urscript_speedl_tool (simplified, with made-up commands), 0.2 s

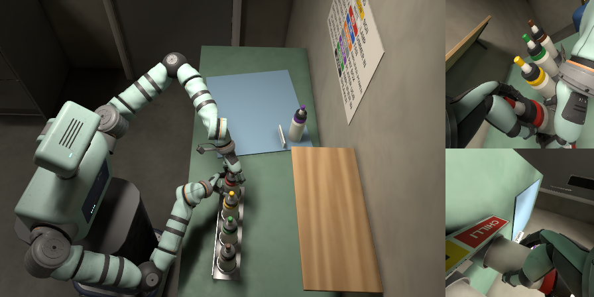R 37 1209 632, 85 53 -6, 7 0 100, 50, tips 13 9 104, 18 71 105, 4 71 105. L 38 1131 635, -1 100 2, -66 -2 75, 50, tips 13 -8 105, 20 -71 105, 5 -71 106. Base. Camera 1306, 0 83 55, 100 0 0

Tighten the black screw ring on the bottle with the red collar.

right: speedl(in_tool([0.000, 0.000, 0.000, 0.00, 0.00, 0.00]), a=5)
right: rq_move(144)
right: set_thumb([0.000, 0.000, 0.000])
right: set_index([0.000, 0.000, 0.000])
right: set_middle([0.000, 0.000, 0.000])
left: speedl(in_tool([0.002, -0.002, 0.000, 0.00, 0.03, -1.94]), a=5)
left: rq_move(97)
left: set_thumb([-0.005, -0.007, 0.000])
left: set_index([0.000, 0.000, 0.000])
left: set_middle([0.000, 0.007, -0.002])
set_base([0.000, 0.000, 0.00])
